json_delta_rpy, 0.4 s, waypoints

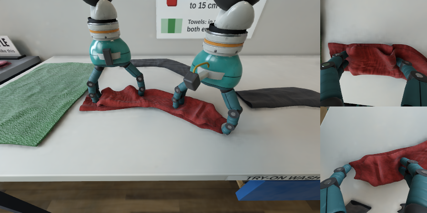R 416 -99 836, 1 1 -100, 69 72 1, 112, tips 0 -62 145, 12 67 145, -12 67 145. L 501 115 838, 0 0 -100, 16 -99 0, 107, tips 0 59 146, 12 -64 147, -12 -68 146. Base. Head 0 40. Camera 193 0 1049, 77 0 -64, 0 -100 0

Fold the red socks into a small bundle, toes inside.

{"right": {"position": {"x": -4.9, "y": -6.2, "z": -3.9}, "rotation": {"roll": -0.4, "pitch": 0.4, "yaw": -0.1}, "grip": 0.74, "thumb": {"thumb_x": 0.0, "thumb_y": 0.5, "thumb_z": -0.9}, "index": {"index_x": 0.0, "index_y": -12.3, "index_z": 3.4}, "middle": {"middle_x": 0.0, "middle_y": -12.4, "middle_z": 3.3}}, "left": {"position": {"x": -1.8, "y": 7.1, "z": -3.2}, "rotation": {"roll": 0.3, "pitch": 0.2, "yaw": 0.1}, "grip": 0.46, "thumb": {"thumb_x": 0.0, "thumb_y": -26.3, "thumb_z": 0.1}, "index": {"index_x": 0.0, "index_y": 19.0, "index_z": 2.3}, "middle": {"middle_x": 0.0, "middle_y": 22.7, "middle_z": 3.7}}, "base": {"forward": 0.0, "left": -0.2, "turn_left": 0.0}}
